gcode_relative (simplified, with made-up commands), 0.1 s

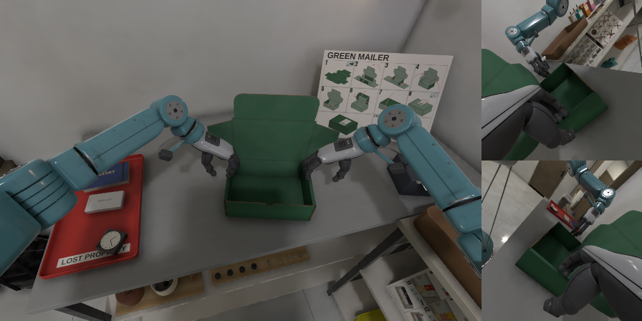R 521 -225 913, 3 4 -100, 14 99 5, 58, tips 15 10 124, 21 84 125, 4 82 125. L 534 57 914, 0 -1 -100, -1 100 -1, 25, tips 15 -26 124, 21 -67 125, 4 -67 125. Base. Head 0 48. Camera 127 1 1412, 67 0 -74, 0 -100 0

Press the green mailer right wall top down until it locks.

T1 G91 G1 X0.0 Y0.0 Z0.0 A0.0 B0.0 C0.0 S64.0
T1 M100 (middle) -0.1 1.5 0.3
T2 G91 G1 X0.1 Y0.4 Z-4.2 A0.0 B0.0 C0.0 S26.4
T2 M100 (middle) 0.0 -1.2 0.0
